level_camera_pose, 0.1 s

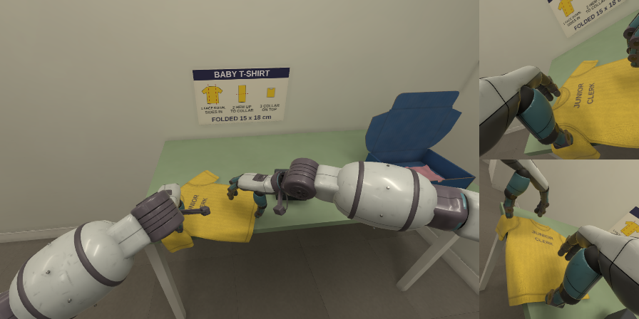R 18 532 497, -18 97 17, -78 -25 57, 86, tips 21 4 153, 30 111 154, 5 111 154. L -205 533 458, -7 97 24, 33 25 -91, 87, tips 21 -4 153, 30 -111 155, 6 -111 155. Base. Head -5 35. Camera 1381, 0 57 82, 100 0 0
R505633374482597517422475557086t500500500i500500500m500500500 L449633364493597524533525409087t500500500i500500500m500500500 B500500500 E500500

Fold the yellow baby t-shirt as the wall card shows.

R505633371476594525428466561087 L449633362491594533529534411087t500501500i500499500
